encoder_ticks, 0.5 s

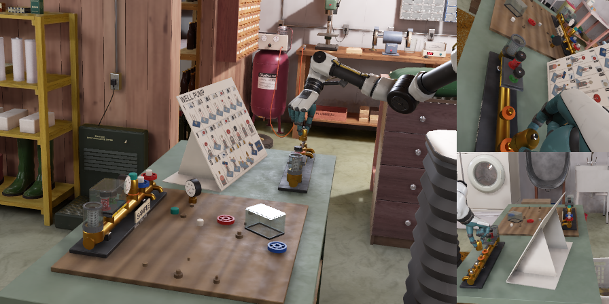R joints 36 44 67 73 -97 -71, 486 -470 1009, 1 1 -100, 47 88 1, 11, tips 16 29 124, 16 65 125, 7 45 62, -10 43 56, -22 42 51. Torso joints 446. Base. Camera 384 1463 1482, 17 -94 -28, -98 -19 4
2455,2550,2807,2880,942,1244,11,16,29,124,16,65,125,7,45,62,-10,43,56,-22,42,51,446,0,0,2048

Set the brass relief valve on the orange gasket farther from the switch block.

2511,2507,2701,2820,900,1118,0,18,48,118,18,47,119,7,44,63,-10,43,55,-21,41,52,446,0,0,2048
